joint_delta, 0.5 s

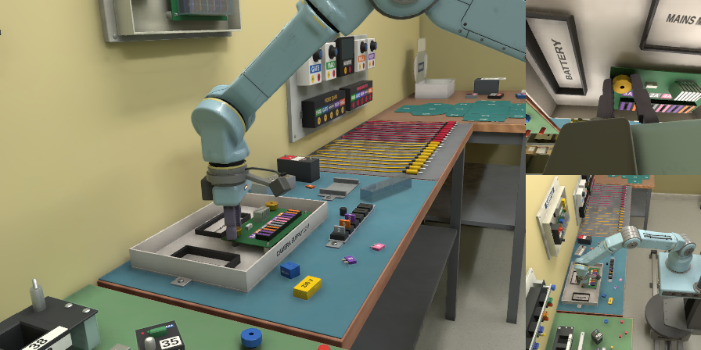R joints -28 58 -15 75 2 57 -24, 652 210 32, 0 0 -100, 30 -96 0, 22. Torso joints 521. Base. Camera 230 855 342, 47 -84 -27, -88 -47 -6

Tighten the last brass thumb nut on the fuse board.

R430541342472648565998496 B500500500
